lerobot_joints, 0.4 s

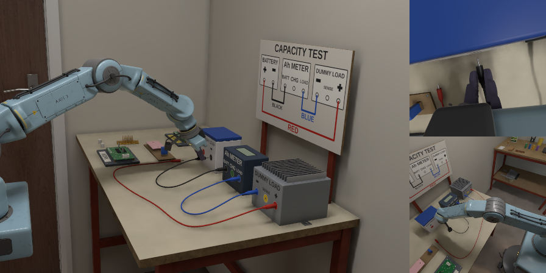R joints -25 64 -6 58 -18 41 18, 766 262 60, 42 0 -91, 1 -100 0, 10. Torso joints 515. Base. Camera 183 -1134 551, 38 89 -27, 92 -39 3
{"j1.pos": -25.4, "j2.pos": 63.9, "j3.pos": -6.2, "j4.pos": 57.7, "j5.pos": -17.8, "j6.pos": 41.4, "j7.pos": 17.6, "grip.pos": 14, "t1.pos": 514.7, "forward.pos": 0.0, "left.pos": 0.0, "turn_left.pos": 0.0}

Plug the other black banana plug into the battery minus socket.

{"j1.pos": -25.2, "j2.pos": 64.8, "j3.pos": -6.1, "j4.pos": 55.9, "j5.pos": -18.0, "j6.pos": 42.6, "j7.pos": 17.0, "grip.pos": 0, "t1.pos": 514.7, "forward.pos": 0.1, "left.pos": 0.0, "turn_left.pos": 0.0}
